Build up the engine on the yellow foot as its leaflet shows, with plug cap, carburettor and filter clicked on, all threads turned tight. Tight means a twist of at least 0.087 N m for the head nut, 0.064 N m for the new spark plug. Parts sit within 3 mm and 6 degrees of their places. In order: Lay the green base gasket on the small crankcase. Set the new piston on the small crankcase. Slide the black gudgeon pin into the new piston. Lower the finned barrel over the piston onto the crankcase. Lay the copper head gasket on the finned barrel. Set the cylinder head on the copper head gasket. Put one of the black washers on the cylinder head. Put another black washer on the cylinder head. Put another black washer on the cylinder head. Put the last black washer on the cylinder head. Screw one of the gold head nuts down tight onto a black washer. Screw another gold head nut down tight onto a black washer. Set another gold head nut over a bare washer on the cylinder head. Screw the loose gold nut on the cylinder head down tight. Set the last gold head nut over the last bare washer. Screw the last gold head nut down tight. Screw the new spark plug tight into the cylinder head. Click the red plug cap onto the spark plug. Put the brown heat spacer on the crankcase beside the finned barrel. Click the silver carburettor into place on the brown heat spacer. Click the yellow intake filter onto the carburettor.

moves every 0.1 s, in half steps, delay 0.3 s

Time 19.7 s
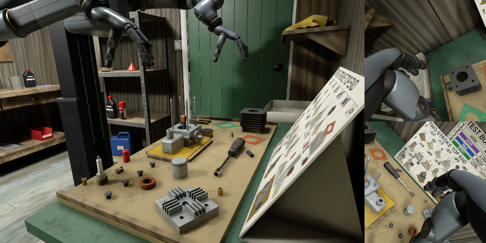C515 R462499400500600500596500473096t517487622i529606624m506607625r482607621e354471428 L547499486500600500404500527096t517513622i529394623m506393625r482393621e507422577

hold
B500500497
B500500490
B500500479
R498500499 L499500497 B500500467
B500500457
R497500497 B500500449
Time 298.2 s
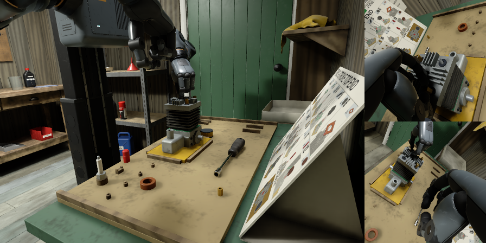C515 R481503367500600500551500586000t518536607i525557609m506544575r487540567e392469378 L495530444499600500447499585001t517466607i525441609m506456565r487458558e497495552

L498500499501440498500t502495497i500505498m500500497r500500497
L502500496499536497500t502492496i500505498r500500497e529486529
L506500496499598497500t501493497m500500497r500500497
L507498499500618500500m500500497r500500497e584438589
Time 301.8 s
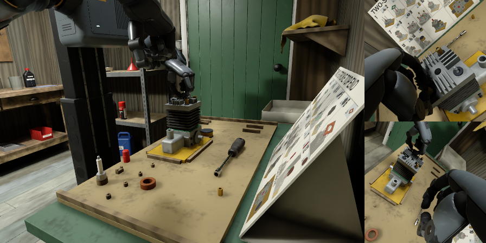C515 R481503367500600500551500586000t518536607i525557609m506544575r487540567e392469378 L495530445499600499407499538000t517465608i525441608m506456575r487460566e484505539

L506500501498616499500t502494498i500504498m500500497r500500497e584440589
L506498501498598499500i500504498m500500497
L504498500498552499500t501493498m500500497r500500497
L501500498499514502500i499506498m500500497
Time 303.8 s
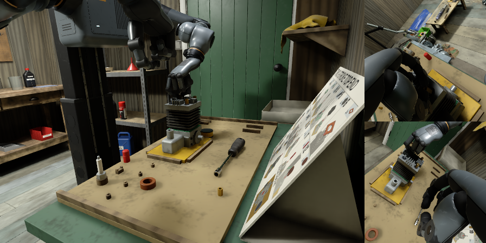C515 R481503367500600500551500586000t518536607i525557609m506544575r487540567e392469378 L495530442501600500588499547000t517463607i525442608m506455564r487458557e523463535

L496498500500552500500i500499500r500501500
L500498500502456501500t500501500i500498500e508500535
L505500502503398499500
L506500505500382500500
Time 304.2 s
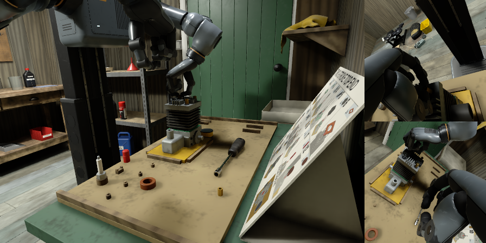C515 R481503366500600500551500586000t518536607i525557609m506544575r487540567e392469378 L494530442500600499596500473000t517464607i525442608m506455564r486458557e521463518

L505498504498382499500i500501500
L502498501498384499500e492512604
L500500500497388501500e475532594
L502500501497392501500i500501499
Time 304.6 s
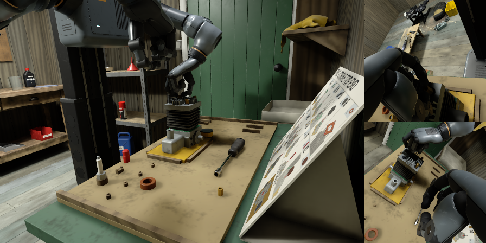C515 R482503367500600500551500586000t518536607i525557609m506544575r487540567e392469378 L495530443501600501593499538001t516465607i525440608m506455564r487458557e523464537

L501498503498394499500i500501499e449568563
L500498504498390499500
L498498504496386498500
L499500502497382497500
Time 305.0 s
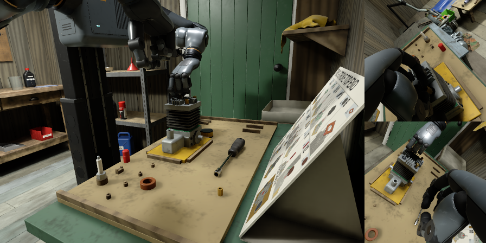C515 R481503366500600500551500586000t518536607i525557609m506544575r487540567e392468378 L495530443500600501545499589000t517465607i525441608m506455564r487458557e519469551

L499500502499380497500t501497501i500499501m500501511r500501510
L499500502499380497500t501496500i500498501e416584438
L497500503501380498500t501500500i500500501
L497500501501378498500t502497498i500503499m500499501r500500501
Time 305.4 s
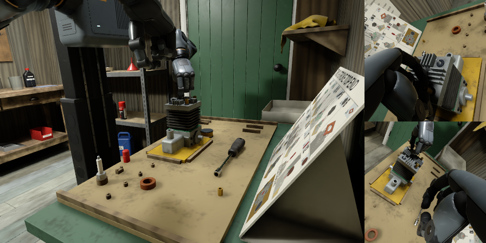C515 R481503367500600500551500586000t518536607i525557609m506544575r487540567e392469378 L495530444499600500464499593000t517465607i525442608m506455564r487458557e503489556

L496500498502406496500t502495497i500506497m500500497r500500497e435534415
L497500497502496496500t502493497i500506497
L502500495501578498500t502493497m500500497r500500497
L505500498500614500500t502494498i500504498m500500497r500500497e583446588
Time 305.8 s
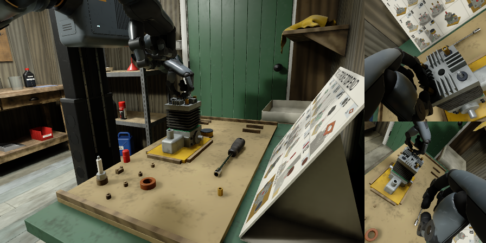C515 R481503367500600500551500586000t518536607i525557609m506544575r487540567e392469378 L495530445499600499405499531000t517465607i525442608m506456574r487459566e484505540

L504500500500622500500t502493497i500505498m500500497
L503502497500620500500m500500497r500500497
L502502495500620500500m500500497
L500500496499618502500m500500497r500499497
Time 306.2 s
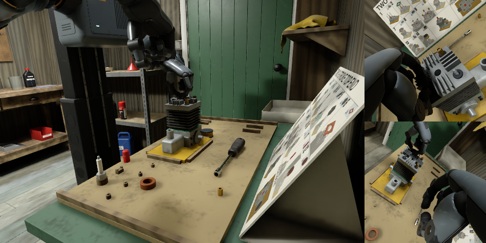C515 R481503367500600500551500586000t518536607i525557609m506544575r487540567e392469378 L495530444500600500428500569000t517464607i525443608m506456569r487459562e496496551

L500500496499614502500
L502500496499608502500m500499498r500499498
L500502496499606502500
L500500496500606500500
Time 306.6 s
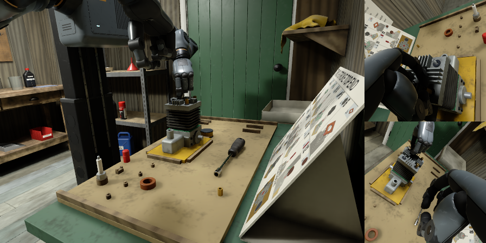C515 R481503367500600500551500586000t518536607i525557609m506544575r487540567e392469378 L495530443501600500497500600000t516464607i525443608m506456566r487459559e509481556

L497500497502608501500
L497500497501612503500
L495500498501618503500t501494498m500500499r500499499
L494500499500620500500t501497499i500503498
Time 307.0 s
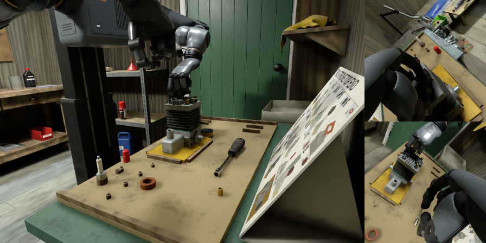C515 R481503367500600500551500586000t518536607i525557609m506544575r487540567e392469378 L495530443501600500576499565000t517463606i525442608m506455564r487458557e523464541

L493500501500620500500t500501500i500500499m500500501r500501500
L496498500502560501500i500499500m500500501r500501501
L498498499502466501500t500501500i500498501
L504498502500402500500e514506584
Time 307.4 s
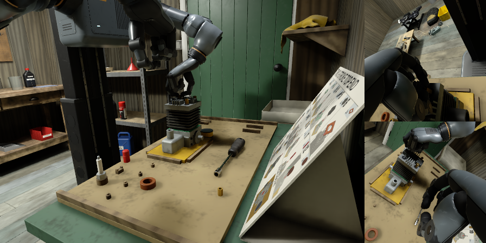C515 R481503367500600500551500586000t518536607i525557609m506544575r487540567e392469378 L494530442501600499600499496000t517463607i525442608m506455564r486457556e522463524

L506500505500382500500i500499500
L505500504500382500500t500501500
L502500501500384500500
L501500498498388499500e476532595
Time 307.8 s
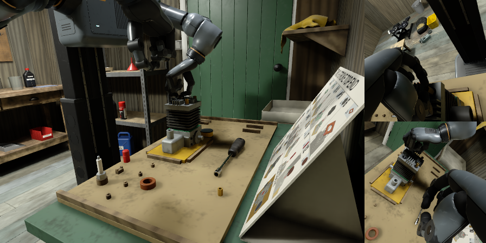C515 R481503366500600501551500586000t518536607i525557609m506544575r487540567e392469378 L494530442501600500600499504000t516465607i525441609m506455564r487458557e522464526

L500498500497392501500i500501500
L501498503497394501500e450568565
L500500504498392499500
L498500504499388497500m500501502r500501502
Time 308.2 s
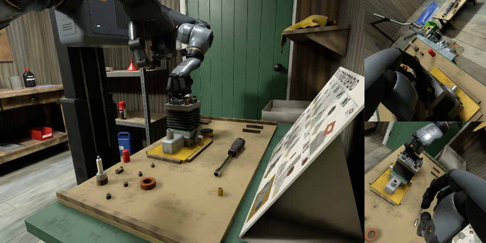C515 R481503366500600500551500586000t518536607i525557609m506544575r487540567e392469378 L495530443500600501555499584001t516466607i525441608m506455564r487458557e519469551

L499500502499382497500
L499500502499380497500t501498501m500501510r500501509
L499500502500380496500t501496501m500500509
L497500501500378496500i500499500
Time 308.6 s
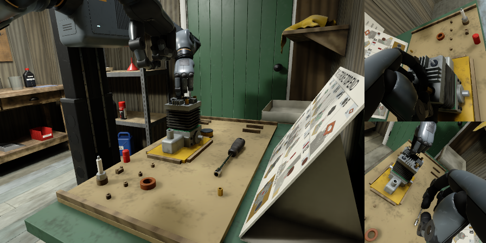C515 R481503367500600500551500586000t518536607i525557609m506544575r487540567e392469378 L495530444499600501488499599001t516466607i525441609m506456565r487459558e508483556

L497500501502378496500t501500499i500501500e417558403
L496500500501400498500t502497498i500504499m500500498r500500498
L497500497501488498500t502495497i500506498m500500497r500500497
L502500495503574499500t501494497m500500497r500500497e555472558
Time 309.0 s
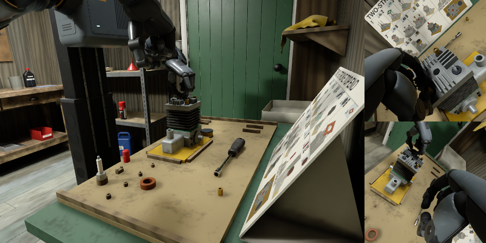C515 R481503367500600500551500586000t518536607i525557609m506544575r487540567e392469378 L496530444499600499415500553000t516464608i525441608m506456574r487460566e489502546

L506500501501612498500t501493497i499506497m500500497r500500497
L506502501500618500500m500500497r500500497e584432585
L505502498500620500500m500500497r500500497
L502502495500620500500m500500497r500500497
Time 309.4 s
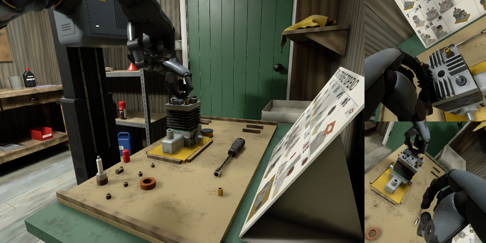C515 R481503366500600500551500586000t518536607i525557609m506544575r487540567e392469378 L495530444500600500414500550000t517464607i525443608m506456572r487460563e491500547

L502502496499618502500m500500497
L502502496499614502500m500500497r500499498
L502502496499610502500
L502502496500606500500m500499497r500499498
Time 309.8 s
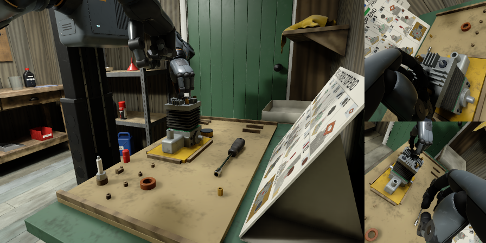C515 R481503367500600500551500586000t518536607i525557609m506544575r487540567e392469378 L495530443501600500484500599000t516464606i525443608m506456568r487460559e509482556

L502502496500604500500e537450429
L500500496502608501500
L497500497501586503500
L497500497499544502500
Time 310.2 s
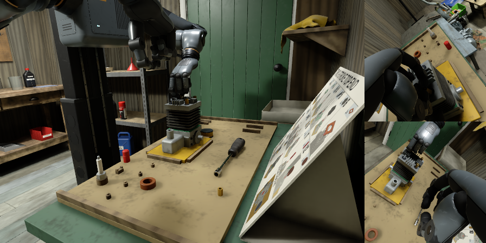C515 R481503367500600500551500586000t518536607i525557609m506544575r487540567e392469378 L495530443501600500552500585000t517463606i525443608m506456565r487458558e520467550

hold
L499500497500502500500
hold
Lt501497499i500505497r500499499
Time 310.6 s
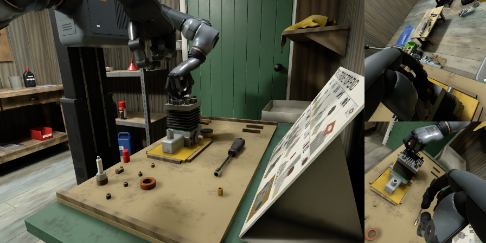C515 R481503366500600500551500586000t518536607i525557609m506544575r487540567e392469378 L495530443500600500590500544000t517463606i525443609m506455563r487458557e522464537

L499502497502528501500t501498500i500503498r500499500
L495502498500574500500t501497500i500504498
L495502498500608500500t500498500i500502499
L495502498502618501500t500500499i500500501r500501500
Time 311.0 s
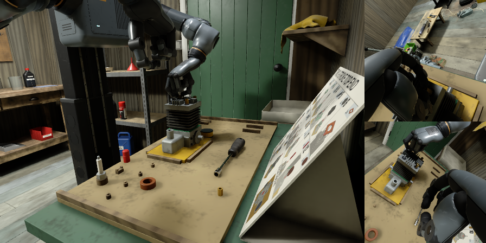C515 R481503367500600500551500586000t518536607i525557609m506544575r487540567e393469378 L495530443500600500591500541000t517463607i525443609m506455563r486458556e522464535

L495500498503568499500t500501499i500499500
L498500499501474498500t500502500i500498500e507496519
L504500502501406498500
L506498505500382500500
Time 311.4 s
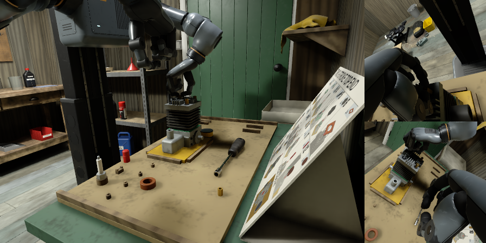C515 R481503367500600500551500586000t518536607i525557609m506544575r487540567e392469378 L494530442500600499597500476000t517464607i525443609m506455563r486458557e521464519

L506498505499384502500
L504500502497390501500
L502500501498394499500
L500498500498398499500
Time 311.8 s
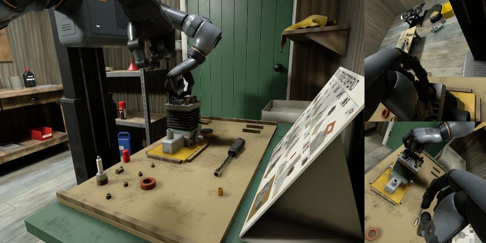C515 R481503367500600500551500586000t518536607i525557609m506544575r487540567e392469378 L495530442501600501594499533001t517466607i525441609m506455563r487458557e522464536

L499498502497400501500
L498500504497396501500m500501503r500501503
L500500504498394499500
L498500504498388499500r500500502
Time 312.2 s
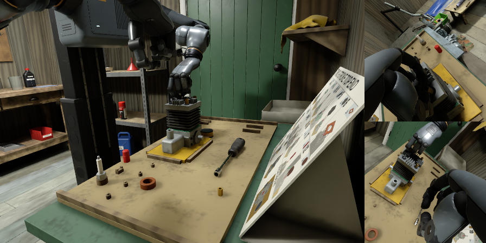C515 R481503366500600500551500586000t518536607i525557609m506544575r487540567e392469378 L495530442501600501552498585001t517466607i525441609m506455563r487458557e521466549

L499500502499382497500t500500501m500500504r500500503
L499500502499380497500t500496501i499504501m500500509r500501507
L498500504499378497500r500501507
L497502503501378498500t500501500i499505500
